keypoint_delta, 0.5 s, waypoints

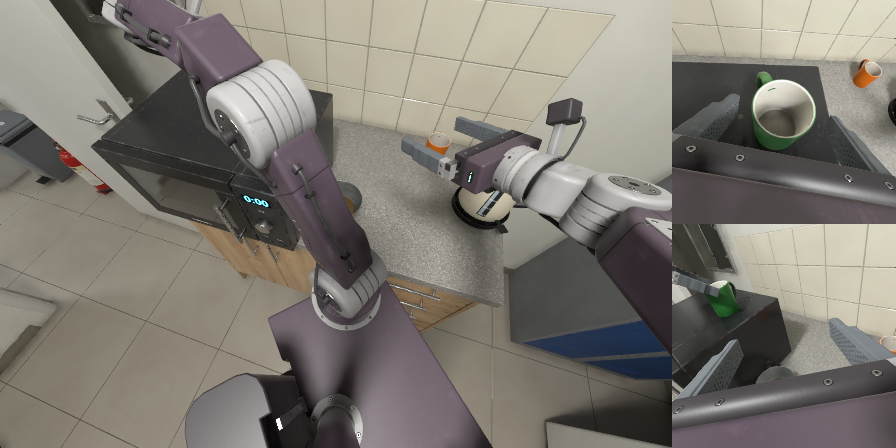R 179 305 372, -43 31 85, 89 0 46, 110. L -162 322 574, 38 71 60, 84 0 -54, 110. Camera 711, 0 85 52, 100 0 0

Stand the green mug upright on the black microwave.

R499500500500500500500501499 L470446453500500499501500501
